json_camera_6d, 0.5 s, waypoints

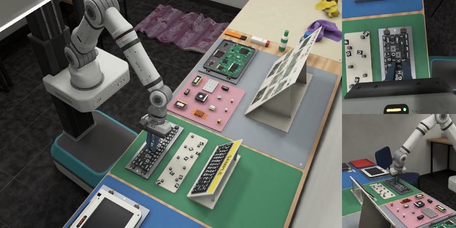R -77 130 1304, -18 87 47, -87 -37 34, 17. Camera 1085, -1 -67 -74
{"arm": {"position": [-0.077, 0.130, 1.304], "rotation": [-0.462, 0.343, -0.818, -0.868, -0.366, 0.337], "gripper": 0.017}}

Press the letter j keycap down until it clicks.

{"arm": {"position": [-0.078, 0.127, 1.297], "rotation": [-0.465, 0.350, -0.813, -0.868, -0.362, 0.340], "gripper": 0.000}}
